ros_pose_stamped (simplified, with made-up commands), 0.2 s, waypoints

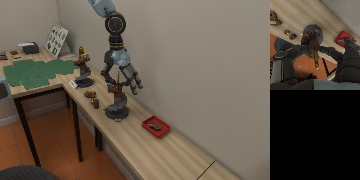R 535 -333 168, 4 -7 -100, 23 -97 7, 28, tips 0 -28 158, 30 101 174, 0 23 161, -30 95 176. Camera -22 -760 550, 74 44 -50, 55 -83 9
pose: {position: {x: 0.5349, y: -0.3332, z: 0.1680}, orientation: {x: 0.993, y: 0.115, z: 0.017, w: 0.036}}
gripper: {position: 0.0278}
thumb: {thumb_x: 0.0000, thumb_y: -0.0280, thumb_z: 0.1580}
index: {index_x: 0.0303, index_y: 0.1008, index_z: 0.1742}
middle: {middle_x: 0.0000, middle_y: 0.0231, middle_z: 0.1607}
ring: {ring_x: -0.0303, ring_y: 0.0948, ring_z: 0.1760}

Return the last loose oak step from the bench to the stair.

pose: {position: {x: 0.5350, y: -0.3333, z: 0.1679}, orientation: {x: 0.992, y: 0.116, z: 0.017, w: 0.036}}
gripper: {position: 0.0290}
thumb: {thumb_x: 0.0000, thumb_y: -0.0290, thumb_z: 0.1580}
index: {index_x: 0.0303, index_y: 0.1005, index_z: 0.1743}
middle: {middle_x: 0.0000, middle_y: 0.0240, middle_z: 0.1607}
ring: {ring_x: -0.0303, ring_y: 0.0955, ring_z: 0.1760}
